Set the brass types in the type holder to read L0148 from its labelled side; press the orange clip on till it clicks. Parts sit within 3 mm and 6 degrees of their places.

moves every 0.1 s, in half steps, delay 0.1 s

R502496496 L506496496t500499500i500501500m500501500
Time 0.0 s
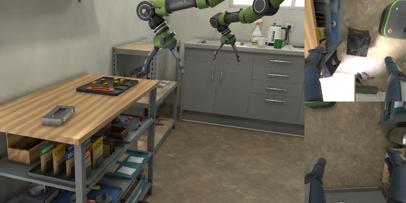C517 R615573736500600500404500528126t500425646i512574647m488574647e644494670 L512561561500600500596500472126t500575645i512426647m488426647e572474537

R499496492506498504500 L498508500505498510500t500491500i500509500m500509500
R499496484514496507500 L486524507510496525500t500488500i500512500m500512500
R496494468525494514500 L487530509514494537500t500489500i500511500m500511500
R491492450535490520500 L496520506517494541500t500489500i500511500m500511500
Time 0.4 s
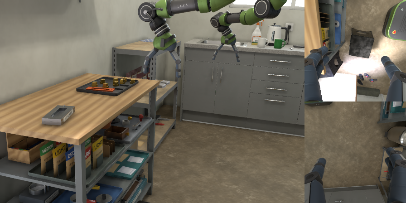C517 R615573735498600504404497527126t500425646i512574647m488574647e645497667 L510564562492600503596508473112t500565646i512436647m488436647e575479536

R488488433544486525500 L516504501519494541500t500489500i500511500m500511500
R485486415554480531500 L538486494521492541500t500489500i500511500m500511500
R484484399560476536500 L554478495520486537500t500489500i500511500m500511500
R487484385565474542500 L569492510523470519500t500489500i500511500m500511500
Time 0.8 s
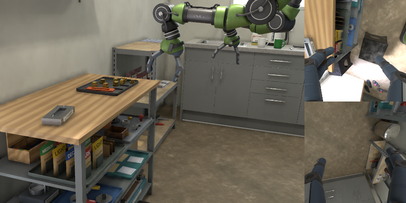C517 R612571725481594529404476515126t500425646i512574647m488574647e656513646 L512564562469594512592533480086t500552646i512449647m488449647e592500530

R488482374552474537500 L578514533526452498500t500489500i500511500m500511500
R492478368515472513500 L592536554525434476500t500489500i500511500m500511500
R495476364486472493500 L602548568524420460500t500489500i500512500m500512500
R501480358486472495500 L611554575519412453500t500488500i500512500m500512500
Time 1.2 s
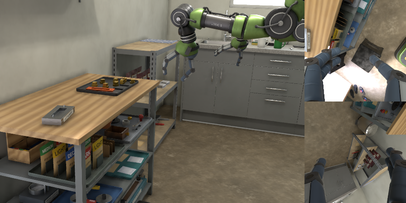C517 R610568704462581545408461493126t500425646i512574647m488574647e676521618 L526567568466593515594532512059t500539646i512462647m488462647e607510525

R512492365511478509500 L615556577513406453500
R525502412552494529500 L619556575505404456500t500485496i500511497m500511497
R531506456581506547500 L619550569499406460500t500495500i500505500m500505500
R523498458588500567500 L608546561496416466500t500486496i500511498m500511498
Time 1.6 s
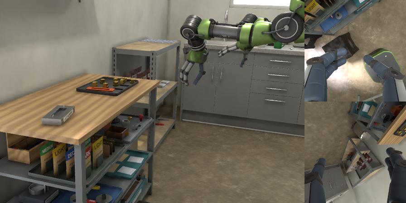C517 R611567685453572551412458480126t500425646i512574647m488574647e691520607 L545577581485599507578507562032t500524644i512475646m488475646e615514526

R512490429575482577500 L588538555494430474500t500503501i500500501m500500501
R507490385545464573500 L561530542493448482500
R508492365515458553500 L540520528495466490500i500496501m500496501
R513490381489468515500 L521510513498482496500
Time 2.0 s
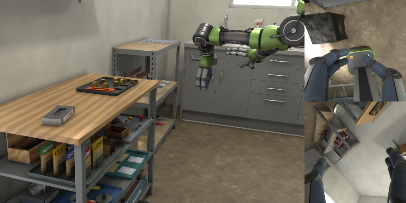C517 R613564673428524565437439452126t500425646i512574647m488574647e716512600 L560583590498600500549501587030t500524645i512477646m488477646e622516526

R514488411470480476500
R510486433454488441500
R504490444445488429500
R499494458457488447500
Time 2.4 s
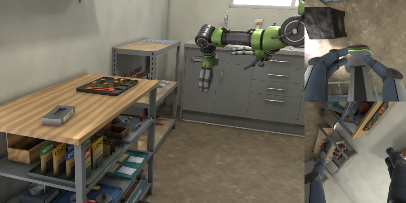C517 R615563658426544551433440456126t500425646i512574647m488574647e728507606 L562584591499600499544501590033t500526645i512476646m488476646e624516526

R498498474
hold
hold
hold
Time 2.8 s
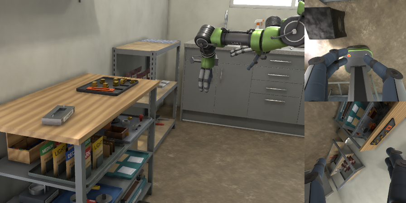C517 R615563653434563540425446461126t500425646i512574647m488574647e723510605 L561584591499600500544501590033t500526645i512476646m488476646e624516526

hold
hold
hold
L500498498
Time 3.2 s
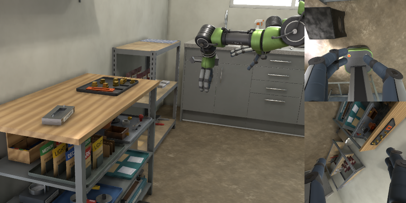C517 R615563653434564540425446461126t500425646i512574647m488574647e723510605 L562584591499600500544501590033t500526645i512476646m488476646e624516526

hold
hold
hold
B501499500
B507494497
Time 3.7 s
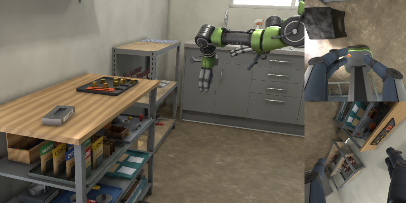C517 R615563653434564540425446461126t500425646i512574647m488574647e723510605 L561584591499600500544501590033t500526645i512476646m488476646e624516526

B517486493
B528477489
B537470486
B543464483
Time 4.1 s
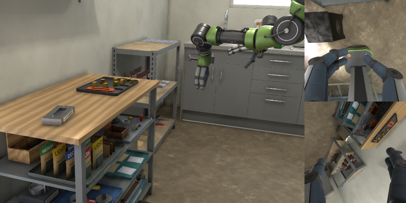C517 R612562663434563542425446463126t500425646i512574647m488574647e719510611 L557583602499600500546500589033t500526645i512476646m488476646e619516534

B546461481
B547460481
B545463482
L506496494500500500500 B540467484
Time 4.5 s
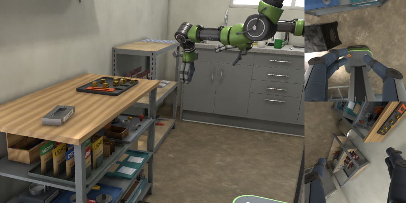C517 R602563691437564545422446467126t500425646i512574647m488574647e707510631 L544584633500600499551501586033t500526645i512476646m488476646e603516559

B532473487
B524480490
B514488494
B506496498
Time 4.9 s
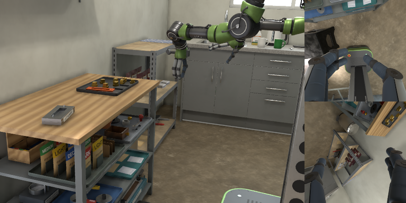C517 R598563708439564547421446470126t500425646i512574647m488574647e701510646 L538584652500600499554501584033t500526645i512476646m488476646e593516578

B505500499
B512501497
B521501495
B529501494
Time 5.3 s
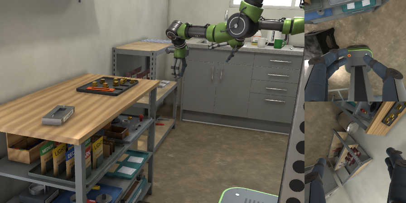C517 R597562708439563548421446470126t500425646i512574647m488574647e698510648 L536583653499600500555501584033t500526645i512476646m488476646e590516581

B535501493
B541501491
B546502490
B551502489
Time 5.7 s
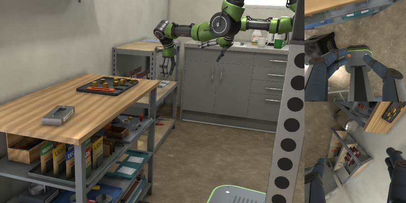C517 R583563717440564549420446473126t500425646i512574647m488574647e685510652 L521584663500600499557501582033t500526645i512476646m488476646e575516588

B554502488
B556502487
B558502487
B560502487
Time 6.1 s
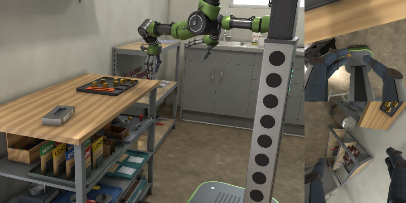C517 R566563728442563551419446476126t500425646i512574647m488574647e665510659 L501584676499600499560501580033t500526645i512476646m488476646e553516600

B560502487
B558502487
B556502488
B553502489
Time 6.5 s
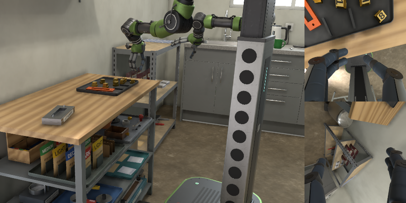C517 R546563742444564553418446479126t500425646i512574647m488574647e643510669 L480584693500600499563501578033t500526645i512476646m488476646e529516614

B549502489
B544502490
B538502492
B532501493
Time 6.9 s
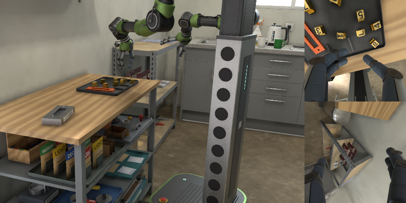C517 R531563752446564555418446482126t500425646i512574647m488574647e625510677 L463584705500600499566501576033t500526645i512476646m488476646e509516625

B525501494
B518501496
B511501498
hold
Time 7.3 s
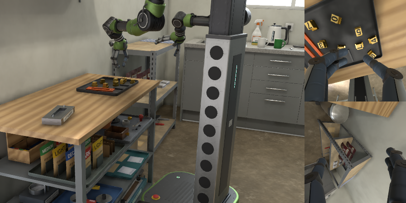C517 R524563758447564556417446483126t500425646i512574647m488574647e615510681 L455584712500600499567501575033t500526645i512476646m488476646e499516632

hold
hold
R502506498e496510502 L502506498e496506502
R498522500e496524502 L498522500e498520502
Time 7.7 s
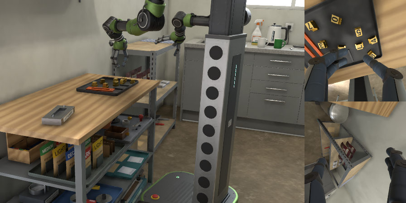C517 R524563758447563556418446483126t500425646i512574647m488574647e614510682 L456584712499600500567501574033t500526645i512476646m488476646e498516633

R498538500e498540500 L498538500e498538502
R498548500e500550500 L498548500e500550500
R500546498e500550500 L502546498e500550500
R502532498e500536500 L502532498e500536500
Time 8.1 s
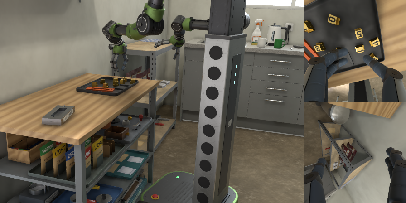C517 R524570758447564556417446483126t500425646i512574647m488574647e614515682 L455591712500600499567501575033t500526645i512476646m488476646e498521633

hold
L502504498
hold
hold
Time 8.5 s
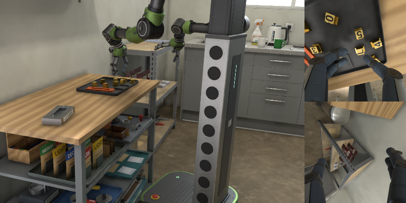C517 R524572758447563556418446483126t500425646i512574647m488574647e614519682 L455594712499600499567501575033t500526645i512476646m488476646e498526633

hold
R502500498
L502500500
L506514504
L511528509
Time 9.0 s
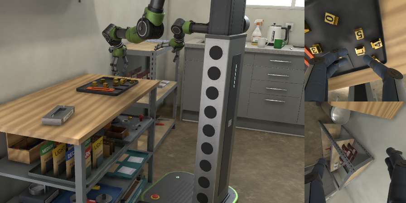C517 R524573758447564556418446483126t500425646i512574647m488574647e614519682 L455594712500600499567501575033t500526645i512476646m488476646e498526633

L515540513
L517544515
L513542509
L506536504
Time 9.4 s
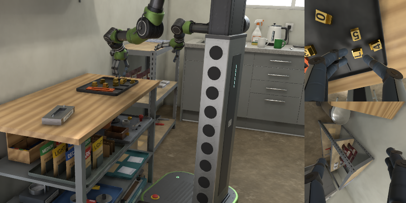C517 R524573758447564556418446483126t500425646i512574647m488574647e614519682 L457600714500600499567501574033t500526645i512476646m488476646e497525635

L502528500
L502522498
hold
hold
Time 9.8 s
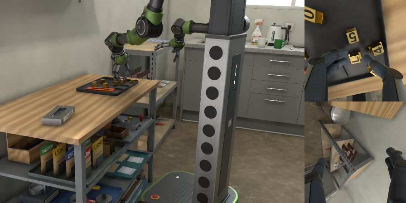C517 R524573758447564556418446483126t500425646i512574647m488574647e614519682 L458605715500600499567501575033t500526645i512476646m488476646e496525636

hold
hold
L502500498t500496502m500504501
Lt500494501m500508498
Lt500493500m500509498
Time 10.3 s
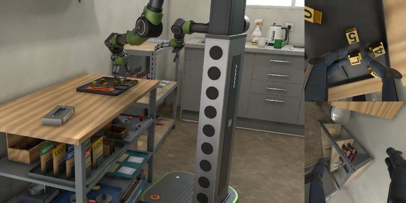C517 R524573758447564556418446483126t500425646i512574647m488574647e614519682 L458606715499600499567501575030t500524646i512476646m488478647e496525636

Lt500491498m500509497
Lt500491498m500507498
Lt500491498m500507498
Lt500491498m500508497
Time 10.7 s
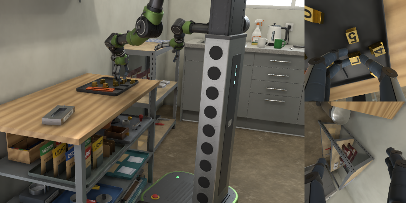C517 R524573758447564556418446483126t500425646i512574647m488574647e614519682 L458606715500600499567501575019t500516645i512476646m488484645e496525636

hold
hold
L500488498m500509497
L500476498
L500458494500502500500
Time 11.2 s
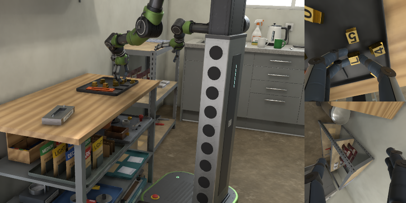C517 R524573758447564556418446483126t500425646i512574647m488574647e614519682 L458606715500600499567501575018t500515646i512476646m488483645e496525636

L497450486500504500500
L492452466500508500500
L484462443498512500500
L476476411498520500500
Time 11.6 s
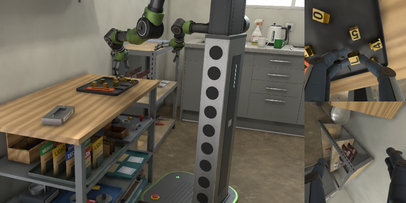C517 R524573758447564556418446483126t500425646i512574647m488574647e614519682 L457599713499600500568501573018t500515646i512476646m488483645e498526634

L469488388498526502500
L464494368498530502500
L461496360496532502500
L459498356498532504500
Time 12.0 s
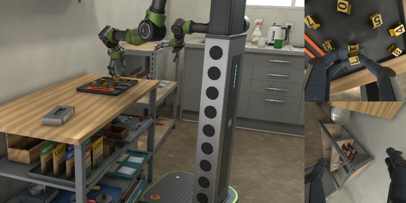C517 R524573758447564556418446483126t500425646i512574647m488574647e614519682 L452596696498600499577502563018t500515646i512476646m488483645e501528625

L461498354498532506500
L461498354503532512500
L463496354505532518500
L463498354504532528500
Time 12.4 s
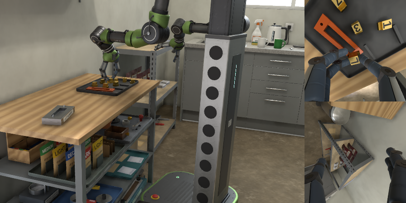C517 R524573758447564556418446483126t500425646i512574647m488574647e614519682 L445596671495600500588505548018t500515646i512476646m488483645e505530617

L465498354502532534500
L465498354498532534500
L463498354492532531500
L461498354486530527500
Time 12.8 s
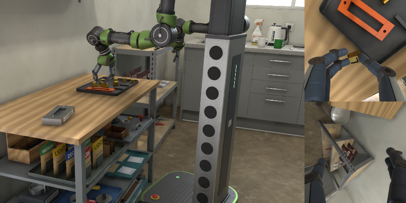C517 R524573758447564556418446483126t500425646i512574647m488574647e614519682 L438595647479598506593519531018t500515646i512476646m488483645e515531610

L461498354479530523500
L459498356477530517500
L459498356475530512500
L457498356474530504500
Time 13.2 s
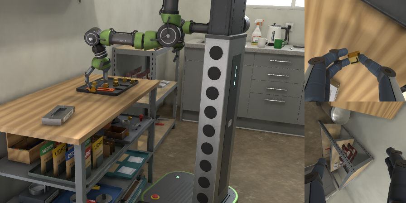C517 R524573758447564556418446483126t500425646i512574647m488574647e614519682 L431595622466594503594533512018t500515646i512476646m488483645e519531610

L459498354474530500500
L457496354476530494500
L457496354479530489500
L455496355485530481500
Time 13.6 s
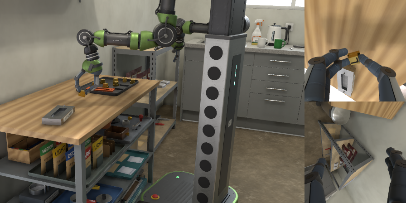C517 R524573758447564556418446483126t500425646i512574647m488574647e614519682 L424595598465594496594534491018t500515646i512476646m488483645e512531610

L455496353490532475500
L455496353494532472500
L455496355500532472500
L460496368503528478500
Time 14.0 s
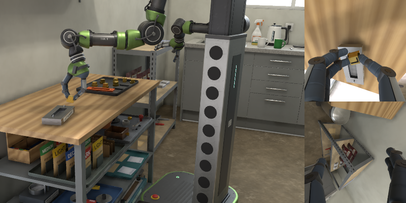C517 R524573758447564556418446483126t500425646i512574647m488574647e614519682 L417595574477597496594521472018t500515646i512476646m488483645e496528604

L467496388503526484500
L477500417501520490500
L485500445
L494500472500506498500
